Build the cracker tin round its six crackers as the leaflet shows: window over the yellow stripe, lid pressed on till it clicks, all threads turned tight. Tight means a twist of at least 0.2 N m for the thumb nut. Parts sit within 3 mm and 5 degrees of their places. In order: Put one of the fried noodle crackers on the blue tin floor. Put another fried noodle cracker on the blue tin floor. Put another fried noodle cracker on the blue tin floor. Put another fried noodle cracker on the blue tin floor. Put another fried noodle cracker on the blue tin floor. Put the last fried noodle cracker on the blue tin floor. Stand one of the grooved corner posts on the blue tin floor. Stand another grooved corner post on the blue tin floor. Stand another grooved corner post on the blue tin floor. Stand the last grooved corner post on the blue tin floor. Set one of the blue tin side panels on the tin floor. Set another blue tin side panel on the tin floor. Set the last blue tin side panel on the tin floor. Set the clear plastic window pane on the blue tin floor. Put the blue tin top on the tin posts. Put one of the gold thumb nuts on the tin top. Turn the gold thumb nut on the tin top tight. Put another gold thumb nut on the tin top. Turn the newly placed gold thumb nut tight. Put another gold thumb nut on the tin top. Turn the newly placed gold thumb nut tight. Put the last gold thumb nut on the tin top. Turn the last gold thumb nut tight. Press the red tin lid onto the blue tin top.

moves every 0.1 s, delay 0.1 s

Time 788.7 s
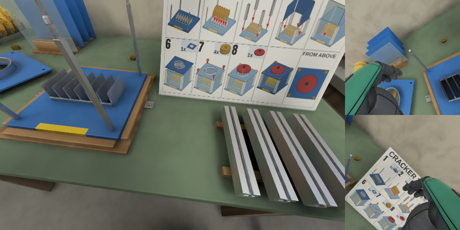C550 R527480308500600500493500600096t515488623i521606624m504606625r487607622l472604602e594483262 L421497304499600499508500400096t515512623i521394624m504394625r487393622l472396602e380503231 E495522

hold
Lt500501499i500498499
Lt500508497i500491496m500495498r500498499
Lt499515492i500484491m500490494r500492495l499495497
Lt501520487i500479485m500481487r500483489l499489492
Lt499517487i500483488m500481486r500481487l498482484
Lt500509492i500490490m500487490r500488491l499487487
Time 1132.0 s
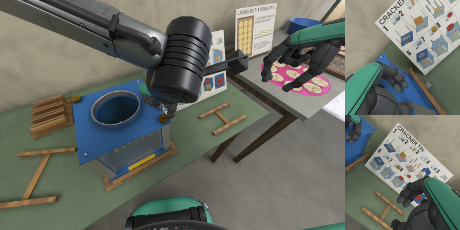C552 R564541312499600500443500582031t515524624i523570625m507570625r490540566l478539559e628520230 L497564306500600501536501407028t521473624i524430625m506430625r490458564l479462555e425485275 E493542

L496501488
hold
L500500497
hold
hold
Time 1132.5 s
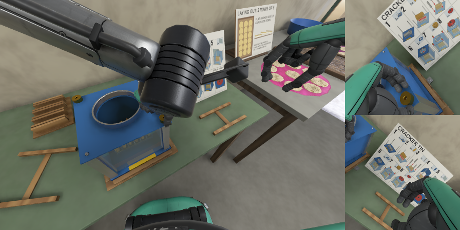C552 R564541312500600500443500582031t515524624i523570625m507570625r490540566l478539559e628520230 L496565302500600500536500407032t515477625i524430625m506430625r490458564l479462555e425484275 E493542

hold
hold
L500499499
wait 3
L499500503
L497500505
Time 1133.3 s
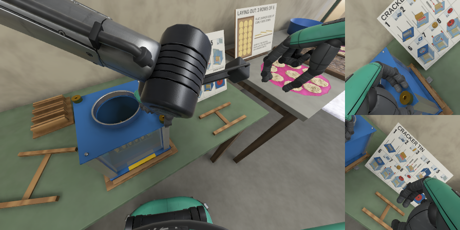C552 R564541312500600500443500582031t515524624i523570625m507570625r490540566l478539559e628520230 L496564302500600500536500407032t515477625i524430625m506430625r490458564l479462555e425485275 E493542

L491499504
L486499502
L484500505
L486500510
L492500514
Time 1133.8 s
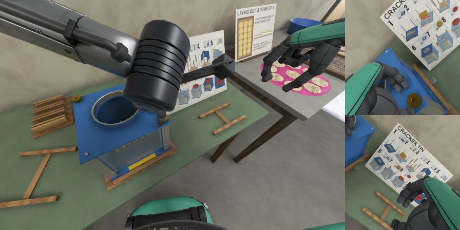C552 R564541313500600500443500582031t515524624i523570625m507570625r490540566l478539559e628520230 L490564305500600500536500407034t514479625i524430625m506430625r490458564l479462555e419486274 E493542

L498500516e499500500
L505500515
L511499512
L516500507
L518500502
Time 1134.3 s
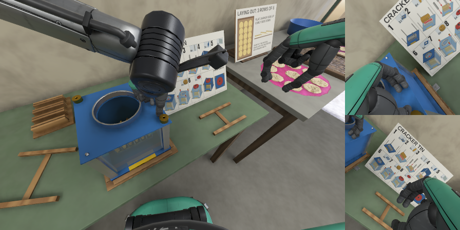C552 R564541313500600500443500582031t515524624i523570625m507570625r490540566l478539559e628520230 L493564312500600500536500407028t512473624i524430625m506430625r490458564l479462555e422486275 E493542

L517500495
L514500489
L509500484
L503500482
L495500483
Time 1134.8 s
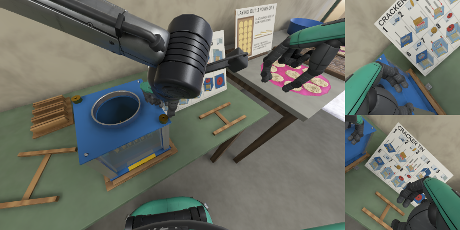C552 R564542313500600500443500582031t515524624i523570625m507570625r490540566l478539559e628520230 L498564307500600500536501407028t517473624i524430625m506430625r490458564l479462555e427486277 E493542

L490500485
L492500489
L496500492
L500500495
hold
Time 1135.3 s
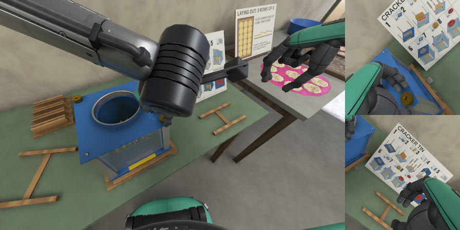C552 R564541313500600500443500582031t515524624i523570625m507570625r490540566l478539559e628520230 L496564302500600500536501407032t515477625i524430625m506430625r490458564l479462555e425485276 E493542

hold
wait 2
L500500500500501500500t500494500i500504500m500504500r500501503l500499505
hold
Lt500495500i500504500m500504500r500501502
L500500500500501500500t500500499i500504500m501504500
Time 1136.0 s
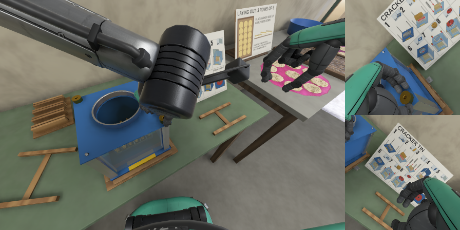C552 R564542313500600500443500582031t515524624i523570625m507570625r490540566l478539559e628520230 L496564302500600500535500406025t515473625i524433625m506433625r490459566l479462559e425485276 E493542

Li500504500m501504500
L500500501500503500500i500505500m500504500
L500500501500508500500t500501500i500505500m500505500e493498496
L500500500500514500500i500505500m500499500
L500499499500528500500t501492499i499503499m500502499r500500499l500500499
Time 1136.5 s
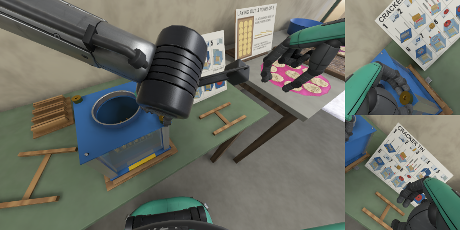C552 R564542313500600500443500582031t515524624i523570625m507570625r490540566l478539559e628520230 L496565302499600500528500404021t515475624i524439626m506439625r490460566l479461559e422485274 E493542

L500500499500541499500t501482495i498506497m499506497r500500497l500500498e457517489
L500500500500549499500t502476492i498510495m499511495l501500497
L500499500500550499500t501479493i498511496r500500497l501499497e453524483
L500499501500551500500t500479493i498512496m500511495r500500497
L501499500500550499500r500500497l501499498
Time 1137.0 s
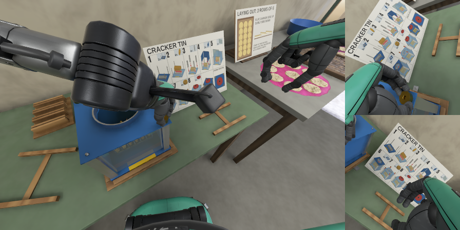C552 R564542313500600500443500582031t515524624i523570625m507570625r490540566l478539559e628520230 L496565301500600499456499410017t517471624i523439625m506439624r490460563l479461556e401495268 E493542

L501499500500549499500m500511496r500500497l500500498e475526492
L501499500501547499500
L501499500501545499500t499479493i499511496r500500497l500500498e490536508
L501499500500541499500
L500499500500529499500t497478493m500509496r500499497l500499498
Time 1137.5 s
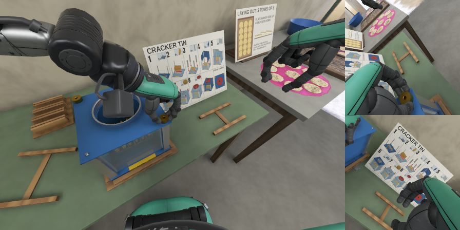C552 R564542313500600500443500582031t515524624i523570625m507570625r490540566l478539559e628520230 L497565301500600499403500476017t518472624i524440625m506440625r490460558l479460553e394511269 E493542

L501499500500514499500
hold
Lt494478492r499499499l500499499
hold
Lt496486496i499506498m500505498r500499500
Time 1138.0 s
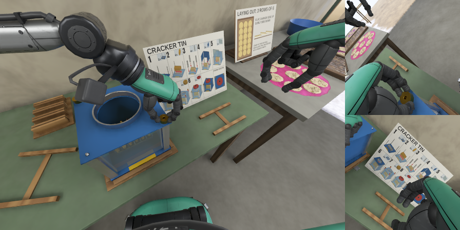C552 R564542313500600500443500582031t515524624i523570625m507570625r490540566l478539559e628520230 L497565301501600499401501487019t519473624i524439625m506440625r491458556l478459551e394513270 E493542

Lt499498500i500501500m500501500r501500500l500501501
Lt500501500i500499500m500499500
Lt500501500i500498500m500498500r500501500
L500500500t499501500i500498500m500498500
Lt499502500i500497500m500497500
Lt498504500i500494500m500493500r500501502l501500502
Lt497503500i500494500r500501504
L500500500500500501500t497501500l501501505
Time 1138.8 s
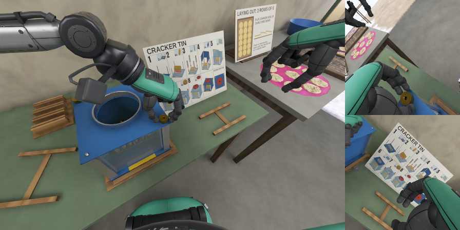C552 R564542313500600500443500582031t515524624i523570625m507570625r490540566l478539559e628520230 L497565301501600499401500488031t517478624i524432625m506432625r491460559l479460554e394513271 E493542

Lt498498500r500500506
Lm501499500l500501502
Lt499497500i500501500m501501500r499500505l500500503
Lt499494500i500504500m500504500
L499500499
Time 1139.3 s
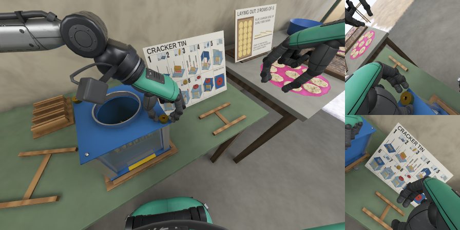C552 R564542313500600500443500582031t515524624i523570625m507570625r490540566l478539559e628520230 L497565301500600499401500488028t516475625i524433625m506433625r490460566l479461559e394513271 E493542

L499500499500501500500t499500500i500504500m500505500
Li500504500m500504500
L501500500500502500500i500504500m500505500
L501500500500502500500i500504500m500505500
L500500500500506500500i500505500m500499500
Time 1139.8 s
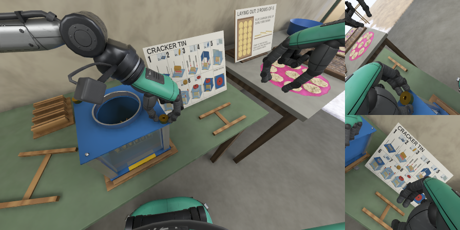C552 R564542313500600500443500582031t515524624i523570625m507570625r490540566l478539559e628520230 L497565301500600499401500490022t515476625i524439625m506439626r490460566l479461559e394514271 E493542

L499500500500512500500
L499500500500522500500t501494499i499502499m500503499
L500500500500532500500t501484496i498506497m500508497r500500497l500500498e514511516
L500500499500538500500t502477494i497510496m499512496
L500500499500540500500t502474491i497513495m499512495l501500497
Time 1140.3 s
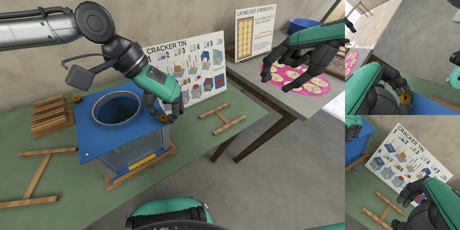C552 R564541312500600500443500582031t515524624i523570625m507570625r490540566l478539559e628520230 L497565301499600499407500537017t518472624i523439625m506441625r490460564l478461557e399518277 E493542

L500500499499537500500t500474491i498514495m499512495r500500497l501499498
L500500499499534500500t497474490i498515494l501499498e523506517
L500500498500523500500t495474490r500500497l501499498
Lt494474490m501510495r500500497l500500498
hold
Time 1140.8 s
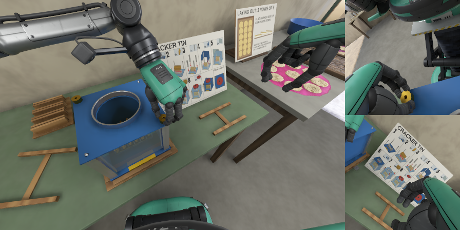C552 R564542313500600500443500582031t515524624i523570625m507570625r490540566l478539559e628520230 L497565301499600499429500570015t521471624i524439625m504443625r490460560l479460554e408521283 E493542

Lt492474490r500499497l500500498
hold
Lt495484495i499509497m500506497r500500499
Lt499497500i500501500m500501500r500501501l500500501
Lt500501500i500499500m500499500
Lt500501500i500498500m500498500r500500501
Lt500501500i500498500m500497500
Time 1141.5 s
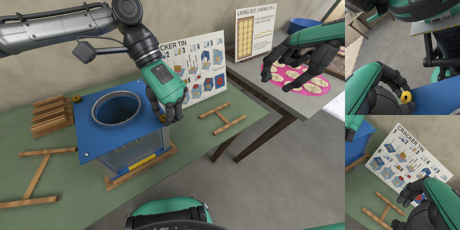C552 R564542313500600500443500582031t515524624i523570625m507570625r490540566l478539559e628520230 L497565301499600499429500570020t521474625i524438625m505441625r490460559l478460553e408521284 E493542

Lt500502500i500497500m500497500
Lt498506500i500492500m500489500r500500502l500500502
Lt495506499m501490500l500500503
Lt494506499
Lt495502500r500500502
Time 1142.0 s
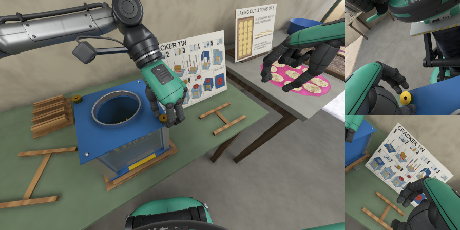C552 R564542313500600500443500582031t515524624i523570625m507570625r490540566l478539559e628520230 L497565301499600499429500570035t517480624i524430625m505430625r490460561l478460556e408521284 E493542

R500499500 L500495500t498498500r500500502l500500502
R500497499500499501500 L500486500r500500502
R500495499 L500478500t500497500r500500502
L500476500r500500502l501500501
L500481500r500500502
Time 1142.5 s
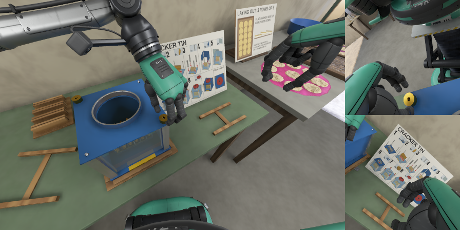C552 R564540312499600500442499581031t515524624i523570625m507570625r490540566l478539559e628520230 L497559301499600499429500570034t515478624i524429625m506429625r490460564l478460558e409519284 E493542

L500489500
L500497500l500501501
hold
hold
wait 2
R500495499e500492497 L500495499e503514503
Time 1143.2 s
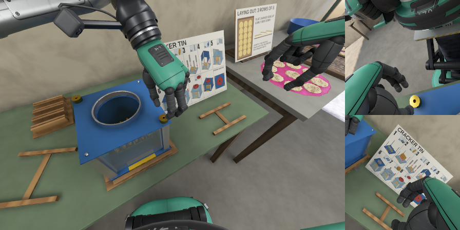C552 R564540312499600500442499581031t515524624i523570625m507570625r490540566l478539559e628520230 L497555301499600499429500570033t515478624i524429625m506429625r490460566l478461559e409518284 E493542

R500486499501500500500e499480494 L500487499e509530504
R500477499e500470493 L499478499501500500500e515533503
R500474498e500468496 L499475499e520525500
R500476499e500470498 L499477499e521517498
R500481501e500473499 L500483501499500501500e521513496
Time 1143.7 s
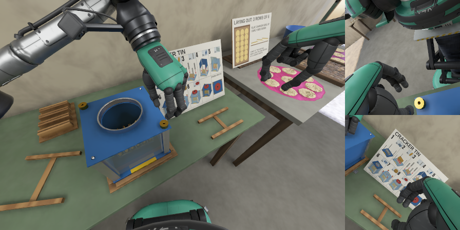C550 R564540316499600501442499581031t515524624i523570625m507570625r490540566l478539559e628516232 L496555304500600500429500570033t515477624i524429625m506429625r490460566l478461559e416540288 E493542

R500491502499500500500e500480499 L500492502e519515497
Le514514498
hold
L499499500500501500500
hold
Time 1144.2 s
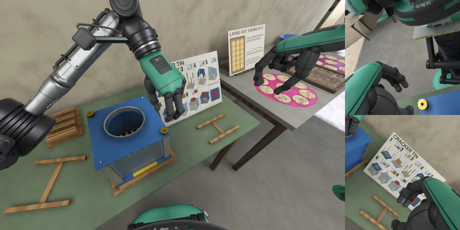C548 R564543318499600500442499581031t515524624i523570625m507570625r490540566l478539559e627517233 L496558307499600499429500570033t515477624i524429625m506429625r490460566l478461559e421550289 E493542

hold
R500499500 B500500499
B501499493
B503496482
B506493469
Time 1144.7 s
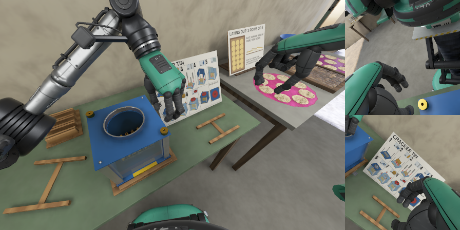C548 R564543318499600500442499581031t515524624i523570625m507570625r490540566l478539559e628517233 L496558307499600499429500571033t515477624i524429625m506429625r490460566l478461559e422550290 E493542

B509491457
L503500501 B511489446
B512486436
B513484428
B514483422
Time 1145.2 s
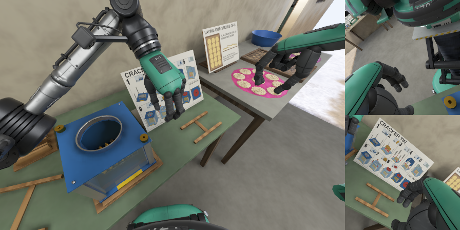C548 R564543318499600500442499581031t515524624i523570625m507570625r490540566l478539559e628517234 L496558307499600499429500571033t515477624i524429625m506429625r490460566l478461559e421550289 E493542

B515483418
B515482416
B515482417
B515482419
B514484424
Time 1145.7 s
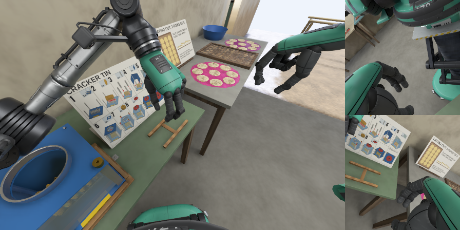C548 R564543318499600500442499581031t515524624i523570625m507570625r490540566l478539559e627517233 L496558307499600499429500571033t515477624i524429625m506429625r490460566l478461559e421550289 E493542

B513485430
B511487439
B510489449
B507492461
B505494473
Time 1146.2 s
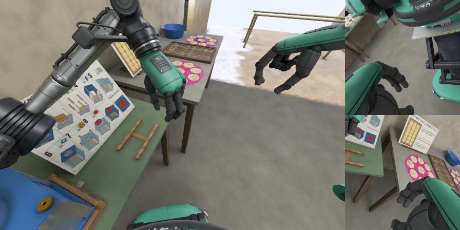C548 R564543318499600500442499581031t515524624i523570625m507570625r490540566l478539559e627517232 L496558307499600499429500571033t515477624i524429625m506429625r490460566l478461559e422550290 E493542

B502497486
hold
hold
hold
hold
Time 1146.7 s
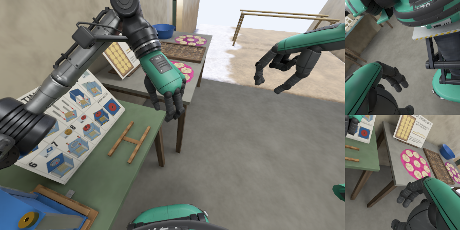C548 R564543318499600500442499581031t515524624i523570625m507570625r490540566l478539559e627517234 L496558307499600499429500571033t515477624i524429625m506429625r490460566l478461559e421550289 E493542

hold
hold
hold
E501501
E512509
E538527
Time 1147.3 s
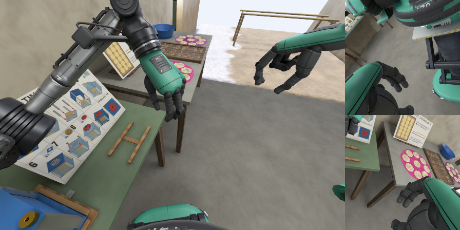C548 R564543318499600500442499582031t515524624i523570625m507570625r490540566l478539559e627517234 L496558307499600499429500571033t515477624i524429625m506429625r490460566l478461559e421550289 E493542

E573551
E603572
E618583
E613579
E589562
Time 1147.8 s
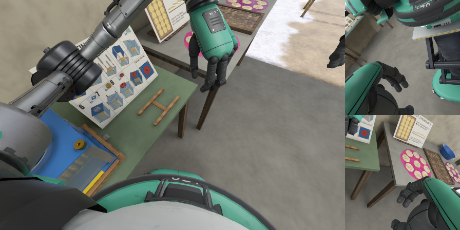C567 R597538286499600501485499599031t515524624i523570625m507570625r490540566l478539559e616512182 L531553306499600500468500595033t515477624i524429625m506429625r490460566l478461559e456545324 E520561

hold
hold
hold
hold
hold
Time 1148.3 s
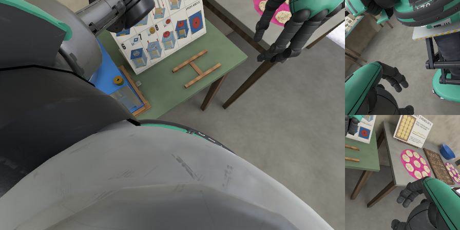C573 R605536270499600501503499600031t515524624i523570625m507570625r490540566l478539559e604510164 L544551302499600500487500599033t515477624i524429625m506429625r490460566l478461559e473544333 E531569

hold
hold
L500485500t500501500i500498500m501499500e500484504
L500468500e498465508
L497448503500498500500e495446510
L492441508500495500500e493449507
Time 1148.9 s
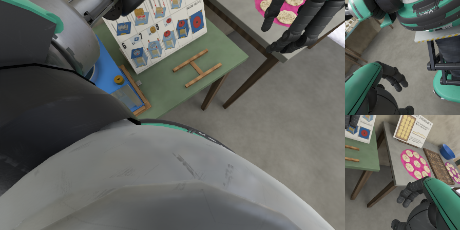C573 R605536270499600501503499600031t515524624i523570625m507570625r490540566l478539559e604510164 L543537303498600500485500599036t515478624i524428625m507428625r490460566l478461559e473532336 E531569

L480447521500487500500e478464507
L467463534500480500500e460483508
L456486545500474500500e442499508
L452503549500472500500e434508504
L451513550500471500500e430512497
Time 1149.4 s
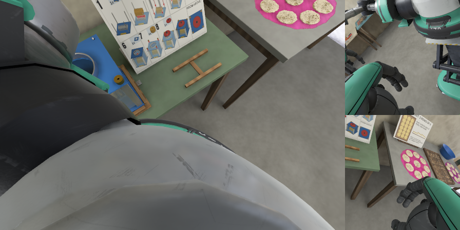C574 R605536270499600501503499600031t515524624i523570625m507570625r490540566l478539559e604510164 L528526320499600500453500588036t515478624i524427625m507428625r490460566l478461559e451523339 E531569

L452515549500471500500
L452515548500471501500
L452516549500471501500
L452515549501471501500
L452516549501471500500
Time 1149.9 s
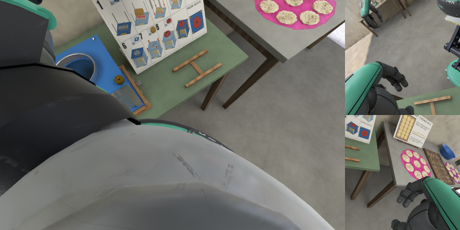C573 R605536270499600501503499600031t515524624i523570625m507570625r490540566l478539559e604510164 L501535347499600499413500550036t515478624i524427625m507428625r490460566l478461559e421528332 E531569

L453515549501471500500
L453515549501471500500
L453515549501471501500
L452515549500471501500
L452515549500471500500
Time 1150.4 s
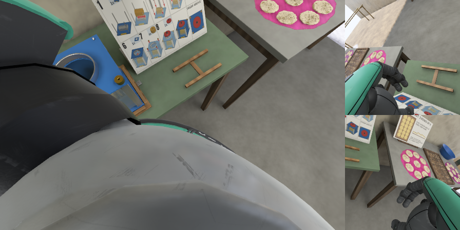C573 R605536270499600501503499600031t515524624i523570625m507570625r490540566l478539559e604510164 L477543372499600498400499501036t515478624i524427625m507428625r490460566l478461559e403527320 E531569

L452515550501471500500
L453515550501471500500
L453515549501471500500
L453516549501471500500
L453516549501470501500
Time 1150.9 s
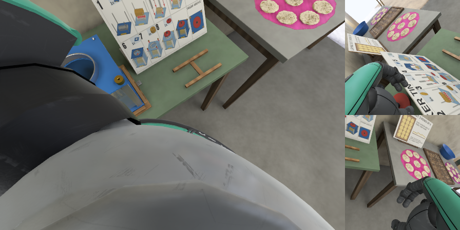C573 R605536270499600501503499600031t515524624i523570625m507570625r490540566l478539559e604510164 L453551397500600499412499452036t515478624i524427625m507428625r490460566l478461559e398526315 E531569

L453516549500470500500
L454518549501471500500
L458528546501474500500
L464539540501477501500e510506510
L476553528501484501500
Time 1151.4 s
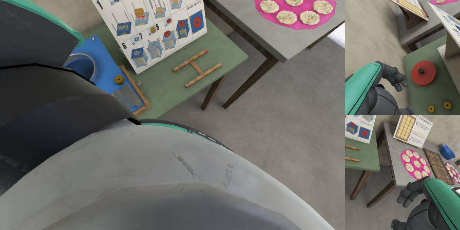C573 R605536270499600501503499600031t515524624i523570625m507570625r490540566l478539559e604510164 L433562418500600499440499420036t515478624i524427625m507428625r490460566l478461559e403529319 E531569

L487562516501490501500
L496569506
L500571502
L502570500
L502565500
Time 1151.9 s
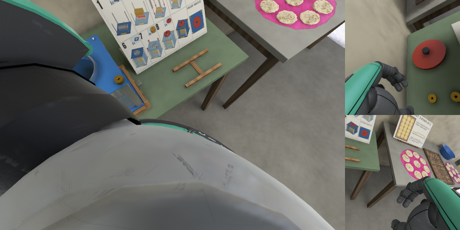C573 R605536270499600501503499600031t515524624i523570625m507570625r490540566l478539559e604510164 L430599421500600499447499415036t515478624i524427625m507428625r490460566l478461559e405536320 E531569

L501551500
L501535499
L501517499
L501506499
hold
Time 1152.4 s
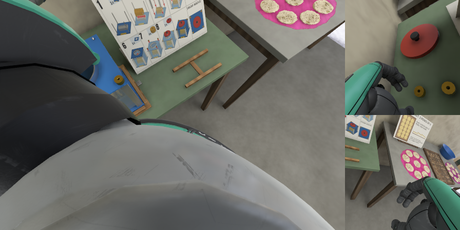C574 R605536270499600501503499600031t515524624i523570625m507570625r490540566l478539559e604510164 L430611421500600499447499415036t515478624i524427625m507428625r490460566l478461559e408542321 E531569

hold
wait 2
L500499501
hold
L501499501
hold
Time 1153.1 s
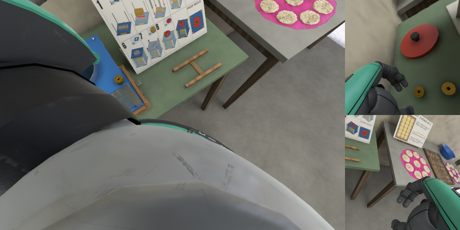C573 R605536270499600501503499600031t515524624i523570625m507570625r490540566l478539559e604510164 L430611421500600499446499416036t515478624i524427625m507428625r490460566l478461559e409542322 E531569

hold
hold
L507506501
L513512503500501500500
L515518504500502500500
L511520503500502500500
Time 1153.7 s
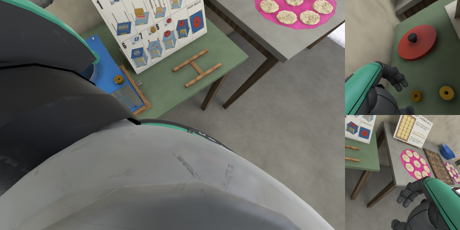C573 R605536270499600501503499600031t515524624i523570625m507570625r490540566l478539559e604510164 L434615423500600499445499416036t515478624i524427625m507428625r490460566l478461559e412545323 E531569

L506521501
L502519500
L499511500
L500504500
hold
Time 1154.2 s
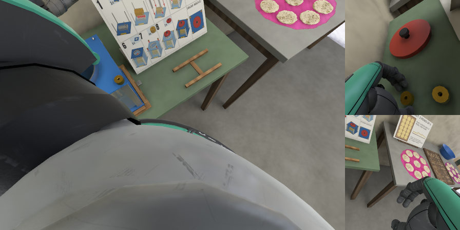C574 R605536270499600501503499600031t515524624i523570625m507570625r490540566l478539559e604510164 L435622423500600499445499417036t515478624i524427625m507428625r490460566l478461559e416549325 E531569

hold
hold
Lt500495500i500506500m500505500
Lt500490500i500511500m500510500
Lt500496500i499502500m500501500
Lt501491498i499503499m499503499r500499498l501500498
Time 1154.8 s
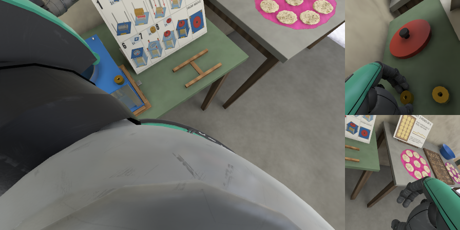C573 R605536270499600501503499600031t515524624i523570625m507570625r490540566l478539559e604510164 L436622423500600499445499417022t515472624i524435626m507435625r490460566l478461559e416549325 E531569

Lt501491498i499504499m499504499r500500497
Lt501491498r500500497l501499497
Lt500495499m500503499r500500497
Lt500496499i500503499m500501499r500500497l500500498
Lr500500497l500500498
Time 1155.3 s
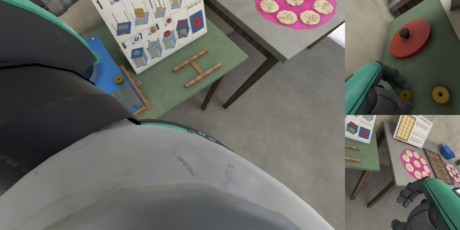C573 R605536270499600501503499600031t515524624i523570625m507570625r490540566l478539559e604510164 L436622423500600499445499417019t515469624i524435625m506436624r490460561l479460556e416549325 E531569

Lm500501500l500500498
Lr500499498l500499498
hold
R503498498500501500500 L500498500
R508495495500502500500 L500494500r499499499
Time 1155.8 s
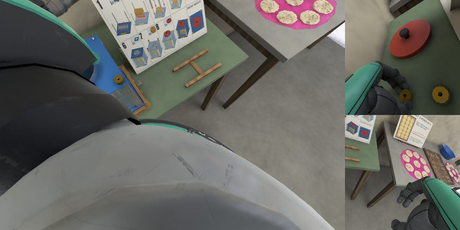C574 R606536270499600501504499600031t515524624i523570625m507570625r490540566l478539559e604510164 L436622423500600499445499417020t515469624i524435625m506436625r490459559l478459553e416549325 E531569

R510495494500503500500 L500486500e493490499
R506497496 L499475500
L499470500
L499471499
L500480500
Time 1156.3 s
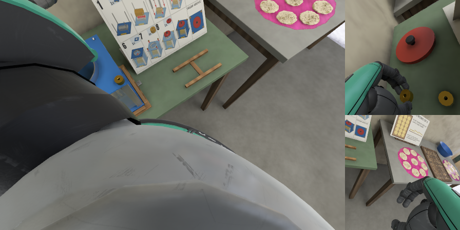C573 R608535268499600501506499600031t515524624i523570625m507570625r490540566l478539559e603510163 L436610423500600500445499417019t515469624i524435625m506436625r490459558l478459553e411543324 E531569

L500489500
hold
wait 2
R500499499
hold
R500495499e500497500 L500495500e501499499
